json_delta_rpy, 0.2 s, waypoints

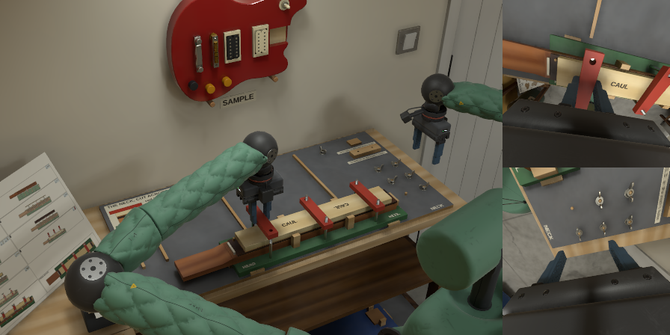R 675 -404 132, 0 0 -100, 100 0 0, 80. L 638 163 125, 0 0 -100, 0 -100 0, 27. Base. Camera -478 721 1150, 74 -35 -57, -44 -90 -1

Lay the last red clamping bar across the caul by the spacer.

{"right": {"position": {"x": -0.1, "y": -0.4, "z": -0.1}, "rotation": {"roll": -0.2, "pitch": 0.0, "yaw": 0.0}}, "left": {"position": {"x": 0.7, "y": -0.2, "z": -31.4}, "rotation": {"roll": 0.0, "pitch": 0.0, "yaw": 0.2}, "grip": 0.00}, "base": {"forward": 0.0, "left": -0.1, "turn_left": 0.0}}
